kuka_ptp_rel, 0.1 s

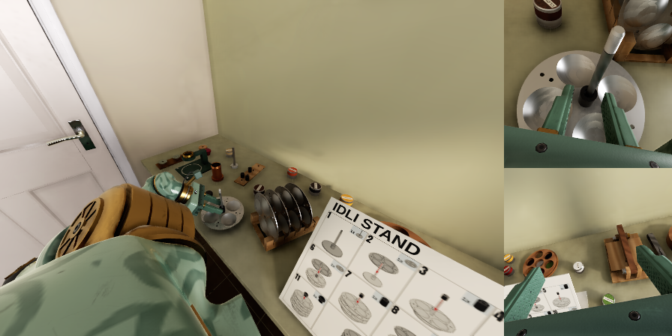R joints 29 110 19 135 -105 65 28, 440 -296 454, 85 18 -50, 22 -98 1, 110. L joints -43 25 60 115 -103 77 -83, 257 517 60, 73 -27 -62, -35 -94 -1, 34. Torso joints 284. Base. Head 59 34. Camera 134 76 537, 43 70 -56, 85 -52 0

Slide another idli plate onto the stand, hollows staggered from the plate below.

L: PTP_REL {A1 -2.23, A2 -0.53, A3 3.18, A4 0.76, A5 1.63, A6 1.76, A7 -0.61}
L: GRIP(37.2)
